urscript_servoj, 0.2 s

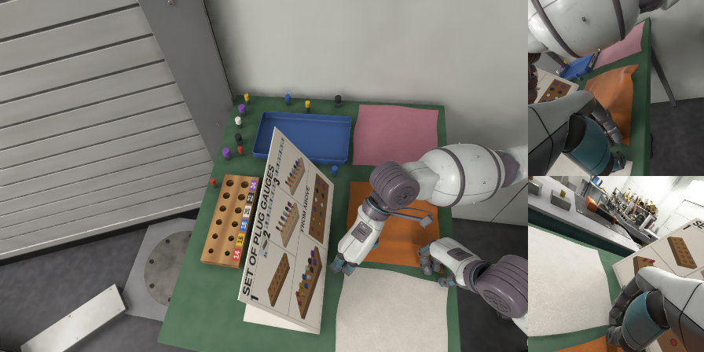R joints 40 9 -14 78 35 -67 -32, 803 -101 23, 10 3 -99, 74 67 9, 15, tips 21 40 154, 30 76 154, 6 76 154. L joints 43 23 -51 101 44 -70 -17, 598 -57 23, 6 10 -99, -37 92 7, 16, tips 21 -40 153, 30 -75 154, 6 -76 155. Torso joints 555. Base. Camera 911 193 945, 10 -53 -84, -99 3 -14
servoj([0.6977, 0.1656, -0.2476, 1.3573, 0.6131, -1.1689, -0.5612]) # right
rq_move(222) # right
set_thumb([0.021, 0.040, 0.154]) # right
set_index([0.030, 0.076, 0.154]) # right
set_middle([0.006, 0.076, 0.154]) # right
servoj([0.7490, 0.3954, -0.8935, 1.7560, 0.7661, -1.2248, -0.3016]) # left
rq_move(221) # left
set_thumb([0.021, -0.040, 0.153]) # left
set_index([0.030, -0.075, 0.154]) # left
set_middle([0.006, -0.076, 0.155]) # left
set_torso([0.555])
set_base([0.000, 0.000, 0.0000])

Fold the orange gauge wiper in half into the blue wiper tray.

servoj([0.7102, 0.2014, -0.2909, 1.3767, 0.6426, -1.1638, -0.5192]) # right
rq_move(225) # right
set_thumb([0.023, 0.042, 0.153]) # right
set_middle([0.006, 0.077, 0.155]) # right
servoj([0.7591, 0.3971, -0.8898, 1.7719, 0.7699, -1.2443, -0.2915]) # left
rq_move(220) # left
set_thumb([0.021, -0.039, 0.153]) # left
set_index([0.029, -0.075, 0.154]) # left
set_base([0.000, 0.000, 0.0001])
